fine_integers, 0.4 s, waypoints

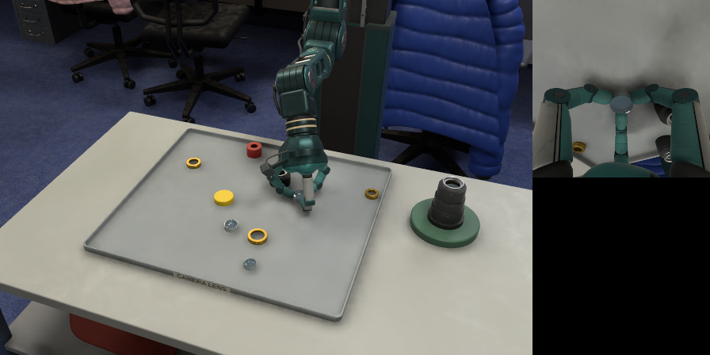R 479 51 3, 0 0 -100, -86 -50 0, 29, tips 0 -23 136, 20 12 136, -19 11 136. Base. Camera 1368 308 755, -75 -28 -60, -34 94 -1
47874,5143,254,-27216,15670,44,2880,0,-2301,13583,2012,1161,13609,-1894,1093,13590,0,0,0

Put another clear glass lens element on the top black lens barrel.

47820,6927,3522,-27714,14770,49,2486,0,-2245,13538,1794,1030,13477,-1757,980,13481,-3,0,2
